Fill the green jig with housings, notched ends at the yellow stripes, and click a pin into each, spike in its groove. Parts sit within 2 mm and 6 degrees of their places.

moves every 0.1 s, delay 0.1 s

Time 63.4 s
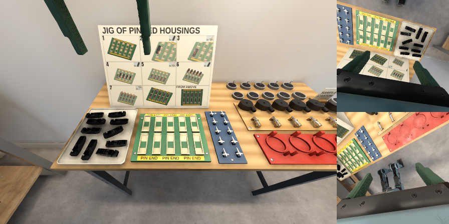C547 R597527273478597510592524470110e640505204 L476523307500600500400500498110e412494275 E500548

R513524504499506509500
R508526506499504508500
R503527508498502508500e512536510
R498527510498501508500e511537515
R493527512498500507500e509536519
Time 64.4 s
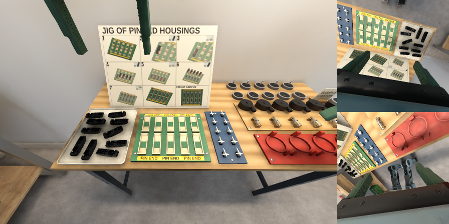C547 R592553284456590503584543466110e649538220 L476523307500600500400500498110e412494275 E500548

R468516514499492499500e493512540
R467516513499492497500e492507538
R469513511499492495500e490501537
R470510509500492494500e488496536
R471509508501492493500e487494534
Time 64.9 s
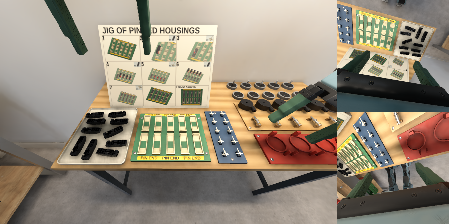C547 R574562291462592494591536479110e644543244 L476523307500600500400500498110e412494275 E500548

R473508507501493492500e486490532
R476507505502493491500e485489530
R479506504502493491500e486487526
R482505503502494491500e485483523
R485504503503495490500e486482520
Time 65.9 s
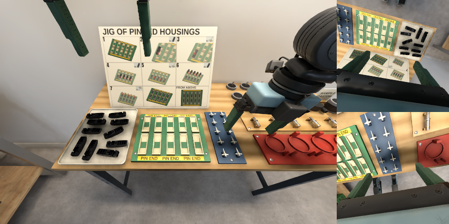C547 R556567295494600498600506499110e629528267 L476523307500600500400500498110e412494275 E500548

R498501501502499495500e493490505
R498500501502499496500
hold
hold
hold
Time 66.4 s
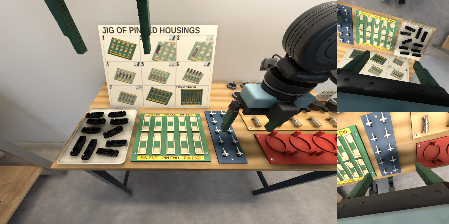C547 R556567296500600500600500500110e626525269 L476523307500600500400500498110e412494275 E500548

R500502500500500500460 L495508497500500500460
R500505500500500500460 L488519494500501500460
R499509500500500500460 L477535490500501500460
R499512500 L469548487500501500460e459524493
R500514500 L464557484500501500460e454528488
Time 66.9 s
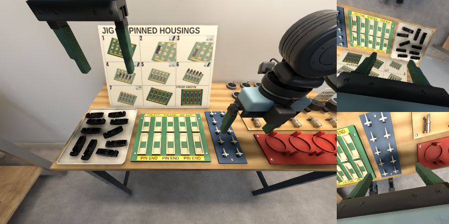C547 R555570296500600500600500500102e626526269 L470534304500600500400500499072e405499274 E500548

R500514500500499500460 L462560482500502500460e454532485
R500515500500499500460 L461561481499502500460e456535482
R500515500500500500460e500503500 L461560481499502500460e460535479
R500514500500500500473 L463559482500501500460e463535476
R500512499 L467553484500501500473e468531475
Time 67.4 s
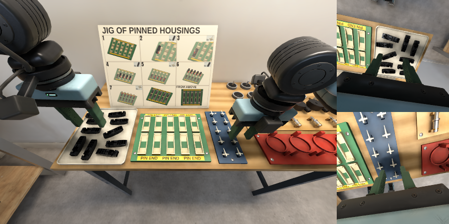C547 R556578296500600500600500501030e627529269 L449566294500600500400500502044e381516265 E500548

R500510499 L476539489
R500506500 L485525493500501500500
R500503501 L493512497
R500501500
hold
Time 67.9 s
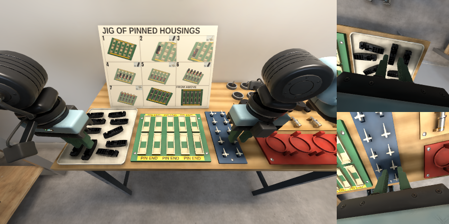C547 R555582296500600500600500501024e627530269 L440582289500600500400500504025e371527256 E500548

hold
L501508500
L500516501
L500517501
L500512500500499500500
L500507499
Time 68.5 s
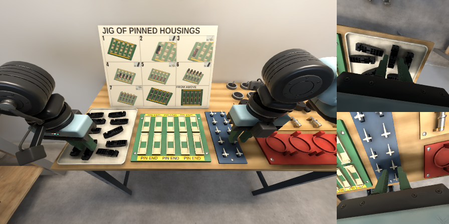C547 R555582296500600500600500501024e627530269 L440587289500600500400500504025e371530257 E500548

hold
hold
L500500500500500500489
hold
hold
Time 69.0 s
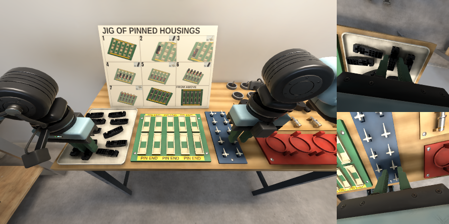C547 R555582296500600500600500501024e627530269 L440589289500600500400500503018e371530257 E500548

hold
L500498500500500500495
L500491500
L502483501
L508478501e508486506
L516477502
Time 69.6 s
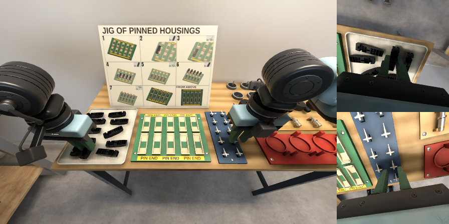C547 R555582296500600500600500501024e627530269 L440585289500600500400500503018e371529257 E500548

L531485504
L545494505500499500500
L553500506500498500500e543485539
L556502506500498500500
L554504506
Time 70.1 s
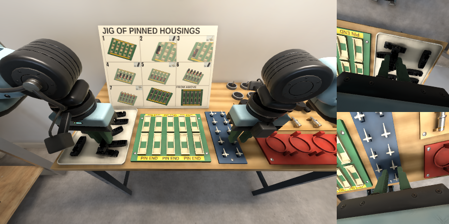C547 R555582296500600500600500501024e627530269 L459578292499600500400499501018e385521271 E500548

L549507505500499499500
L536507504
L522506502500499499500
L509503501e508497503
Le503497500
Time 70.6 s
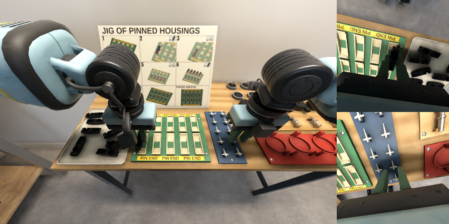C547 R555582296500600500600500501024e627530269 L481581295500600500400500499018e405520285 E500548

hold
hold
R502506502 L500507500
R503511503500501500500 L500513500
R502512502 L500514500
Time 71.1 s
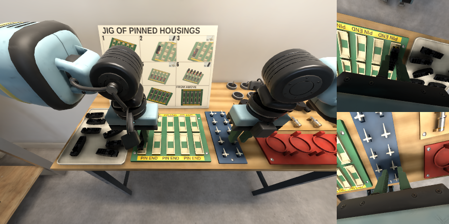C547 R556583296500600500600500501024e627531269 L481582295500600500400500499018e406520285 E500548

R500509501 L500510500
R500505500 L500506499500499500500
R500502500500500500492 L500502500500499500510
L500501500500500500507
hold
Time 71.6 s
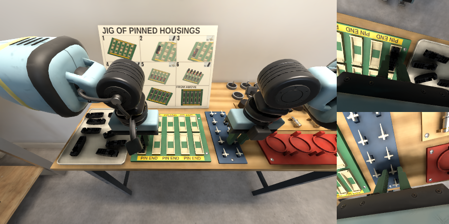C547 R556587297500600500600500500019e628533269 L481587295500600500400500498027e406522286 E500548

hold
R500499500 L500498500
R500494500500500500497 L500494500
R499488500 L499488500
R492483500 L493484500
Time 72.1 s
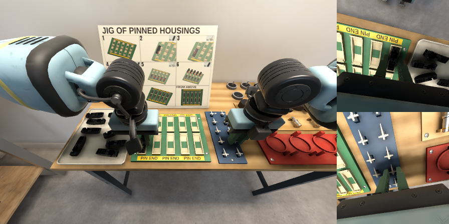C547 R556585297500600500600500500019e627532269 L481586295500600500400500499025e405521285 E500548

R481483499 L484484500
R465489497e473487524 L469490499e472495483
R450496496e461488532 L457496499
R441499495e449490536 L449499498
R437500495e443491534 L446500498
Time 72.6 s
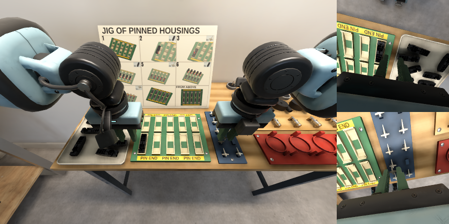C547 R542579296500600500600500500019e616527278 L469580294500600500400500499025e394520278 E500548

R436500494 L445501499
R436501494 L446502499
R436500495 L449503499
R437501495e437496514 L453505498500499501500e472511463
R440504495500499500500e441496508 L466505499
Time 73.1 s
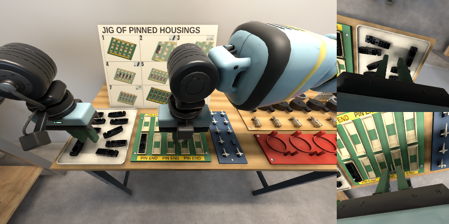C547 R504579292500600500600500500019e577523294 L438581293501600500400500499025e369528254 E500548

R446506495 L479504499
R461506497 L491503500
R476504499 L497501500
R490502500501500501500
hold
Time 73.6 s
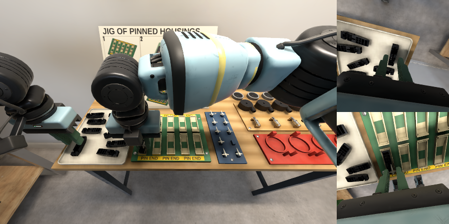C547 R483582290501600499600499501019e559525295 L430583292500600500400500498025e366530250 E500548

hold
R500500501
L501501500
R500503500 L500507500
R500506499500501501500 L500513500
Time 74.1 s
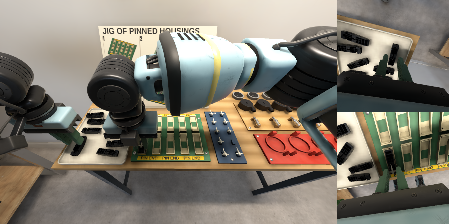C547 R483583290500600500600500501019e559525295 L430584292500600500400500498025e366530250 E500548

R500507500 L499514500
R501506500500501500500 L500511500
L500506500
R500502499500500499506 L500502500500500500489
hold
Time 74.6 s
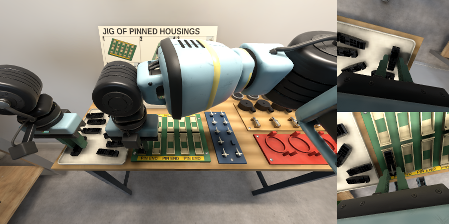C547 R483584290500600500600500499021e559526295 L430589292500600500400500498020e366532250 E500548

hold
R500500500
R500499500 L500498500
R500496500 L500491500500500500495
R500493500500500500476 L500483500
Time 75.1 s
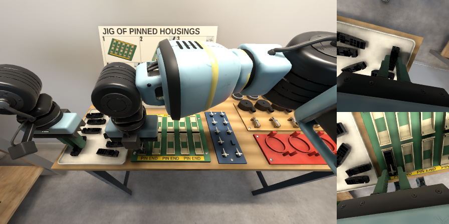C547 R483584290500600500600500500025e559526295 L430587292500600500400500498018e366532250 E500548

L501478500
L501477500
L502484500
R500501500 L502494500
R500504500 L502499500
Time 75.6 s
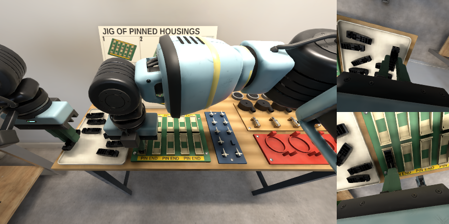C547 R483583290500600500600500499000e559525295 L431579292500600500400500498018e367529250 E500548

R500507500 L502500500
R500509500 L503500500
R500510500 L503500500
R500510500 L502500501500501500500
R500509500499500500500 L503501501
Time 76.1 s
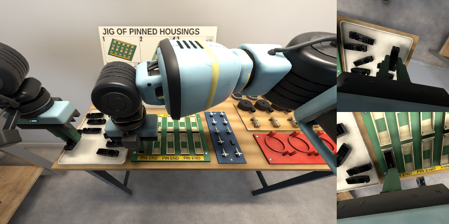C547 R482585290500600501600500499000e559526296 L432579292500600500400500498018e367529252 E500548

R500504500 L508501501
R501498500 L514500501e508494511
R504490500 L525500501e513489518
R511484499500500500525 L534500501e521487526
R525488498e524489498 L541500501
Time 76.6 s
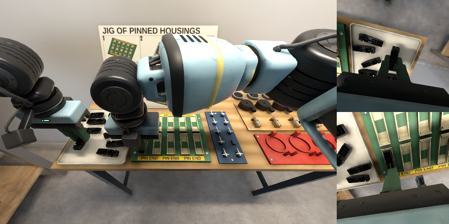C547 R484582290500600500600500499000e560525295 L440578293500600500400500499018e371526256 E500548

R538495498 L543500501
R549498497 L544500501e532490531
R555498496 L544499501e534489529
R558501495500499500500 L544500501e536490527
R558502496 L544502501e537493525
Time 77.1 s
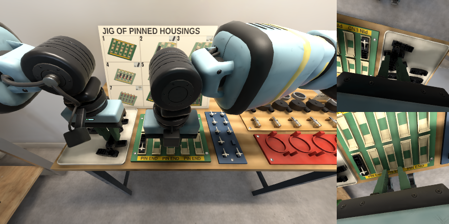C547 R507579288499600500600501500025e581522293 L463578294499600500400499499018e387520273 E500548

R557500497 L543501501e539495523
R557501496 L543502501e538495520
R555504496 L541504501
R549506497 L537506501
R535507498 L527507501500501499500
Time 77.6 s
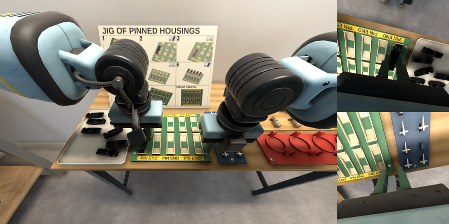C547 R537581287499600501600501500025e611525282 L486580295499600500400499499018e408517285 E500548

R521505498 L516506500
R510503499499499499500 L507503500
L502501500
R500500500500500500500
hold
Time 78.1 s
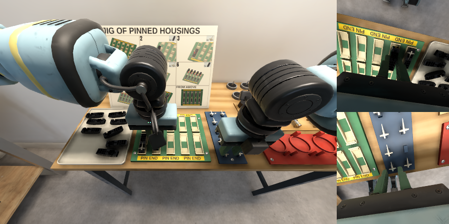C547 R546582286500600500600500501025e622529274 L492582295500600500400500499018e416518289 E500548

R500501500 L500501500
R500506501500501500500 L500507500
R500510501 L500513501500499501500
R500510500 L500514501
R500508500 L500511500
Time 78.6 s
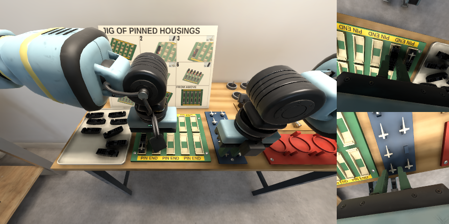C547 R546585286500600500600500500025e622530275 L492585295499600500400499499018e417520289 E500548

hold
R499502500500501500491 L500502500500500499510
L500501500500500500507
R500500500500500500500
hold
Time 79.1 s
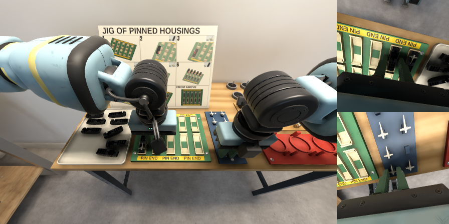C547 R546587286500600500600500499019e621531275 L492587295500600500400500499024e417522290 E500548

R500499500500500500497 L500499500
R500494501 L500494500
R499487501 L498489501500499500500
R493483500 L492485502500494500500e491488494
R484483501 L482484504500486500500
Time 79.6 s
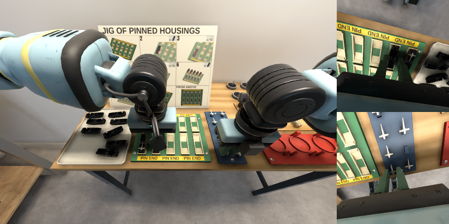C547 R544582286500600500600500499019e620529275 L491583295499600500400499495025e415519289 E500548

R469489502 L466489507500474500500
R456496504e458491528 L451496511500462500500
R448500504e449490529 L441499513500455500500
R445500504500499500500 L438500513501453500500
R445500504 L438500513501452500500
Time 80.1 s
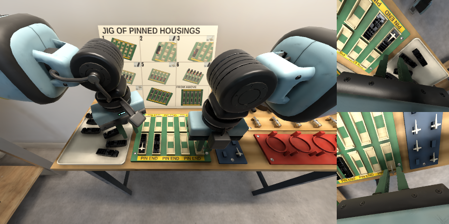C547 R525579288500600500600500500019e604524286 L469580300500600500420500439025e398517280 E500548

R445501504 L439501513500452500500e458505466
R447504504 L441503513500455500500e464507467
R453506504 L447505512500459500500e471509471
R466506503 L461506508500470500500e480509479
R479504502 L476504505500482501500e489505488
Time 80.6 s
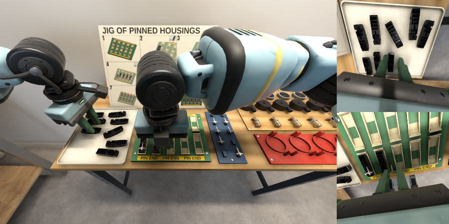C547 R497581290500600499600500501019e576524294 L438582306501600500490500400025e377521262 E500548

R491502501 L490502502500491501500e496501495
hold
hold
hold
R500503500501500500500 L500506500
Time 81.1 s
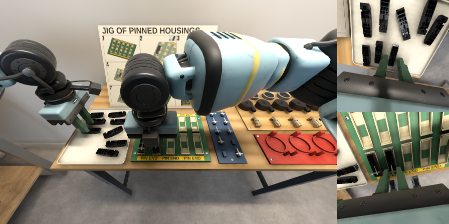C547 R493582290500600500600500501019e570525295 L434583306500600500502500400025e374522259 E500548

R500506500501501500500 L500513500
R500507500 L500515500
R500505500 L500511500
R500503499 L500506500
R500501499500500500506 L500502500500500500489
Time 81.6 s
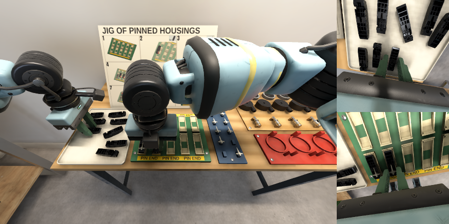C547 R493584290500600500600500500019e570526295 L434588306500600500502500400025e374525260 E500548

L500500500
hold
hold
L500498500
R500497500 L500491500500500500495
R500494500500500500476 L500483500
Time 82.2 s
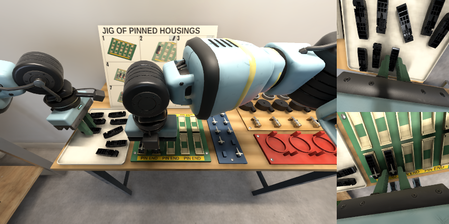C547 R493584290500600500600500500025e570526295 L434588306500600500502500400018e374525260 E500548

R500494500 L502477500500497500500
L504477499500494500500
R500500500 L508485499500489500500e503499504
R500502500 L511494498500484500500
R500505500 L513500498500482500500
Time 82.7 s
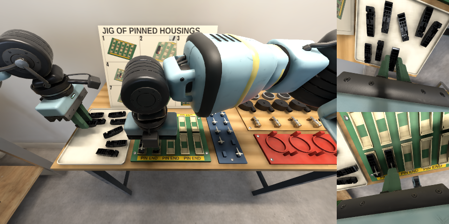C547 R493582290500600500600500500000e570525295 L435578306500600500511500401018e374522260 E500548

R501507500 L514500497500481500500
R501508500 L514500497500480500500
R500509500 L514500498500480500500
R500509500 L514500498500480500500
R500508500 L514501498500480500500
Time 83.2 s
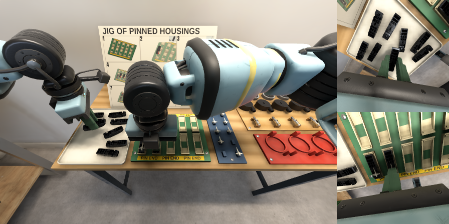C547 R493584290499600501600501500000e570526296 L443578305499600500548501412018e379521265 E500548

R500503500 L514501498500480499500e509492506
R501497500 L515501498500480499500
R505489501 L519499497500480500500
R511483502500500500525e511487496 L526499495500480500500
R525488503 L537500493500480500500e527489519
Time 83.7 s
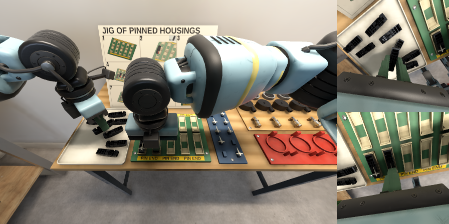C547 R494582290500600500600500500000e571525295 L451578304500600500575500434018e384517268 E500548

R539495505 L546501491500480500500e535486523
R551499507 L552500491500480500500e542485524
R557501507499499500500 L554502490499479500500e546489523
R559500507 L555500490500479499500e549489520
R558501507 L554501490500480499500e550491517
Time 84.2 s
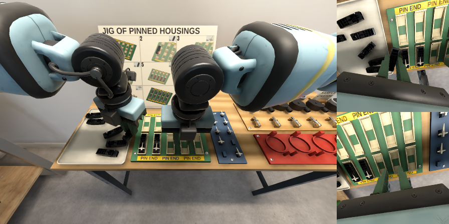C547 R519579293499600500600501500025e599524288 L478578299499600500595501470018e408510282 E500548

R556505507 L552504491500481500500e549493514
R551507507 L547507492500483500500e547496511
R537507505 L534507494500487499500
R522505503 L520506496500492499500
R509503501 L508504498
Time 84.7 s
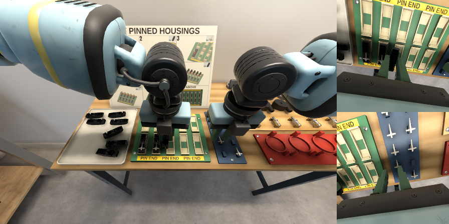C547 R543582297499600500600501500025e617528278 L501581296499600500600501497018e427508287 E500548

hold
hold
R500500500
R500501500 L500501500
R500505500 L500506500500499501500
R500510499 L500512500
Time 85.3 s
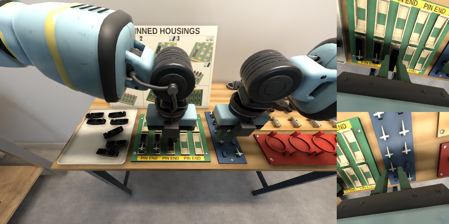C547 R546583297500600500600500500025e620529276 L503583295500600500600500501018e430509288 E500548

R500511499 L500513500
R500508500 L500510500
R500504500 L500506500
R500501500500500500491 L500502500500500500510
L500500500501500500507
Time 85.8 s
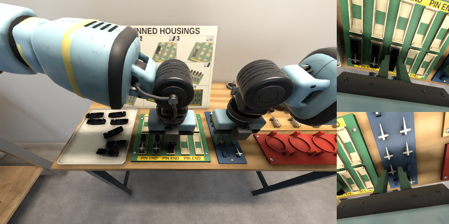C547 R546587297500600500600500500025e620531277 L503587295499600500600501501018e430511289 E500548

hold
hold
R500499500 L500499500
R500494500 L500494500
R499488500 L499489500
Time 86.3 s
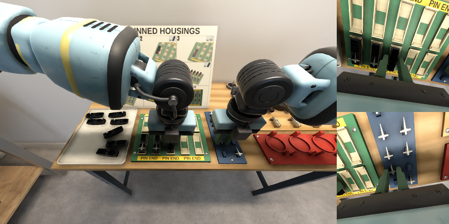C547 R546586297500600500600500500019e620531277 L503587295499600501600501501025e430510289 E500548

R494483499 L493485502500504500500
R487483498 L485485504499509500500
R475488497 L471489507499517500500
R465496495 L458496509500524500500
R459500494 L450499511500528499500e451508488
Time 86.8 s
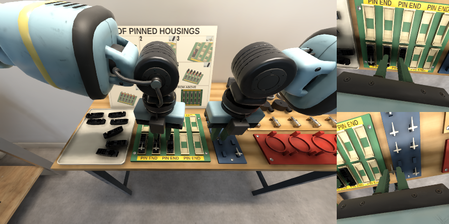C547 R538579296500600500600500500019e615527280 L494580297499600500598501483025e422509287 E500548

R457500493 L448500511500530500500e451509485
R456500493 L447500512500531500500e452511482
R457501493 L448501512500531500500
R459504493 L450504511500530501500
R463505494 L455506510500527501500
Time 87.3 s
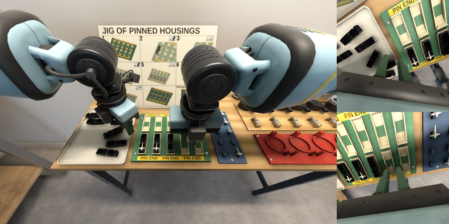C547 R515579292500600500600500500019e594524290 L466580303500600500575500433025e397515278 E500548

R473506495e473499507 L467506508500520500500
R483505497 L480505505500513500500
R493502499 L491502502
hold
hold
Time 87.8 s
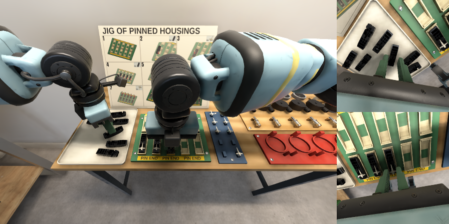C547 R505582290500600500600500500019e581525294 L453583305500600500554500416025e385521271 E500548

R500500500
L500501500
R500503500 L501507500
R500506500 L501513500
R500507500 L500514500
R500506500 L500511500
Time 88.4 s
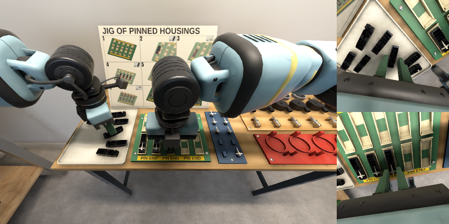C547 R505583290500600500600500500019e581525294 L454586305500600500555500416025e385522272 E500548

L500506500
R500501500500500500506 L500502500500500500489
hold
hold
hold
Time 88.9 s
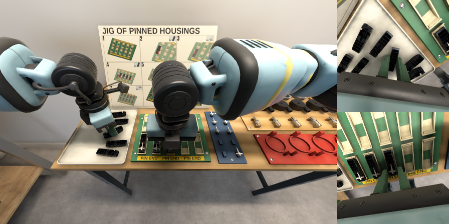C547 R505584290500600500600500500025e581526294 L453589305500600500555500416018e385523272 E500548

L500499500
R500496500 L500491500500500500495e502493499
R500494500500500500475 L500482500e501489497
R500495500 L501476499500498500500e502488497
L502477499500496500500e503489498
L503484500500493500500
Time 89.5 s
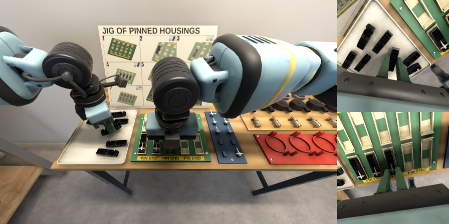C547 R505583290500600500600500500007e581525294 L454582305500600500556500417018e385519271 E500548

R500501500 L504493500500490500500
R500504500 L505499499500488500500
R500507500 L505501499500487500500
R500509500 L505501499500487500500
R500509500 L506500499500488500500
